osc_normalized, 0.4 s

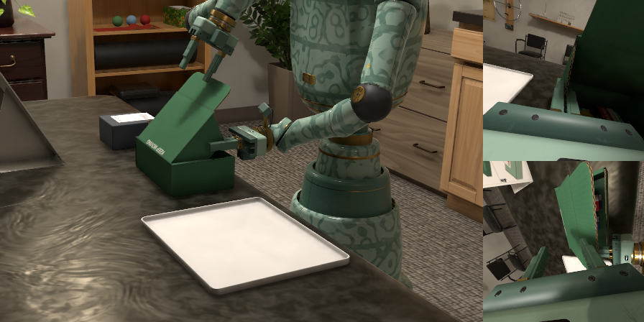R 479 -17 947, 50 -3 -86, -86 3 -50, 61. L 484 92 785, 100 1 0, 1 -100 2, 2. Base. Camera 1227 1575 1294, -46 -83 -31, -88 48 3

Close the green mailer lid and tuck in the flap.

[-0.039, -0.009, -0.058, 0.006, 0.005, 0.021, -0.12, 0.002, 0.000, 0.013, 0.000, 0.000, 0.000, 0.99, 0.000, 0.000, 0.000]
